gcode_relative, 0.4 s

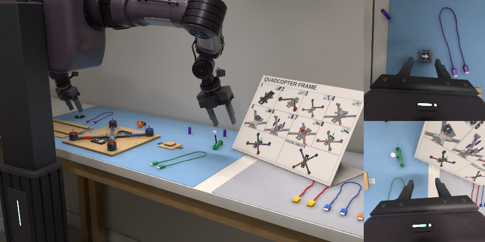R 338 -451 133, 29 -25 -92, -4 -97 25, 57. L 524 389 49, 41 -6 -91, -15 -99 0, 57. Base. Camera -895 -925 494, 86 44 -26, 46 -89 -1

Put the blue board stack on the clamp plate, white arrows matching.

T2 G91 G1 X10.2 Y-5.3 Z-21.4
